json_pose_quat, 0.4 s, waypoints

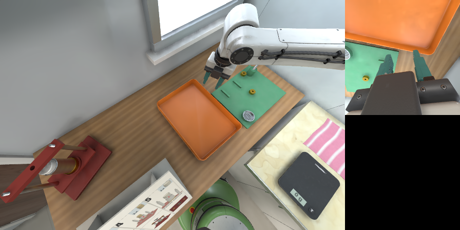R 744 -77 152, 0 1 -100, 72 69 0, 46. Base. Head -17 69. Camera 496 178 569, 35 -11 -93, -30 -96 0
{"arm": {"position": [0.744, -0.077, 0.152], "rotation": [0.002, -0.393, -0.919, -0.002], "gripper": 0.046}, "base": [0.000, 0.000, 0.000], "head": [-0.300, 1.201]}

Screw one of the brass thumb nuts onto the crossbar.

{"arm": {"position": [0.724, -0.225, 0.140], "rotation": [0.001, -0.394, -0.919, -0.001]}, "head": [-0.300, 1.199]}
